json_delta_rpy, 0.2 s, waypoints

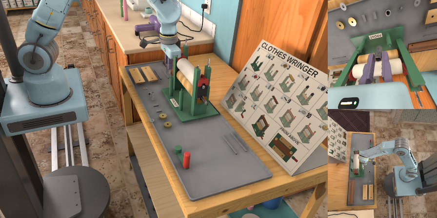R 510 -86 184, 0 0 -100, 1 100 0, 17. Base. Camera 176 -967 644, 28 76 -58, 94 -34 1

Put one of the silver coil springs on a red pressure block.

{"arm": {"position": {"x": 18.3, "y": -30.5, "z": 39.1}, "rotation": {"roll": 0.0, "pitch": -0.8, "yaw": -0.3}, "grip": 0.10}}
